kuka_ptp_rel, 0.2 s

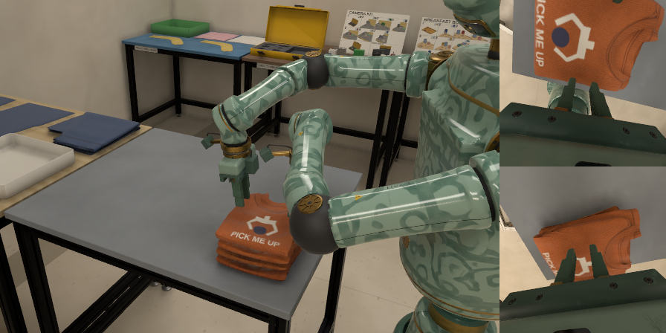R joints 93 21 -99 79 125 -102 -75, 511 -107 134, -12 -4 -99, -25 -97 6, 25. L joints 73 1 -81 98 103 -119 118, 386 -80 133, 9 -7 -99, -24 -97 5, 25. Torso joints 340. Base. Camera 400 801 686, 9 -89 -45, -99 -12 3

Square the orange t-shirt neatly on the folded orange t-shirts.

R: PTP_REL {A1 -0.46, A2 5.31, A3 1.10, A4 4.80, A5 -1.35, A6 1.45, A7 -1.27}
L: PTP_REL {A1 1.36, A2 -4.73, A3 -1.69, A4 -3.82, A5 0.49, A6 -0.41, A7 1.84}
L: GRIP(25.1)
